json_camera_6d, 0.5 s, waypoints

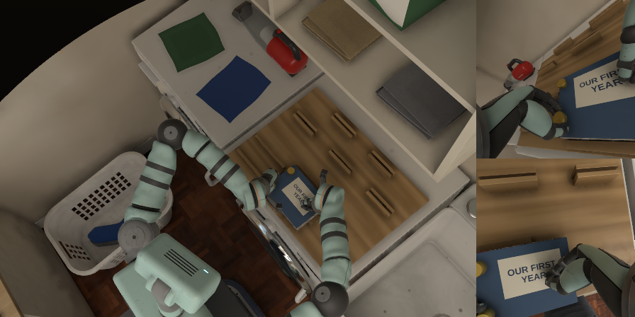R 211 145 1619, -64 0 77, 68 46 57, 0, tips 12 31 103, 18 39 104, 4 36 103. L 109 86 1654, 13 36 92, -33 89 -30, 21, tips 13 -22 104, 20 -56 105, 6 -56 105. Base. Camera 2485, -13 -36 -92
{"right": {"position": [0.211, 0.145, 1.619], "rotation": [0.350, -0.889, 0.296, 0.680, 0.459, 0.572], "gripper": 0.000, "thumb": [0.012, 0.031, 0.103], "index": [0.018, 0.039, 0.104], "middle": [0.004, 0.036, 0.103]}, "left": {"position": [0.109, 0.086, 1.654], "rotation": [0.933, 0.268, -0.241, -0.335, 0.892, -0.303], "gripper": 0.021, "thumb": [0.013, -0.022, 0.104], "index": [0.020, -0.056, 0.105], "middle": [0.006, -0.056, 0.105]}, "base": [0.000, 0.000, 0.000]}

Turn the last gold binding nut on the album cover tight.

{"right": {"position": [0.210, 0.145, 1.622], "rotation": [0.351, -0.888, 0.296, 0.676, 0.459, 0.577], "gripper": 0.000, "thumb": [0.012, 0.034, 0.102], "index": [0.018, 0.040, 0.105], "middle": [0.003, 0.041, 0.105]}, "left": {"position": [0.108, 0.085, 1.655], "rotation": [0.150, 0.916, -0.373, -0.980, 0.186, 0.064], "gripper": 0.003, "thumb": [0.014, -0.036, 0.100], "index": [0.019, -0.050, 0.104], "middle": [0.005, -0.051, 0.102]}, "base": [0.000, 0.000, -0.001]}
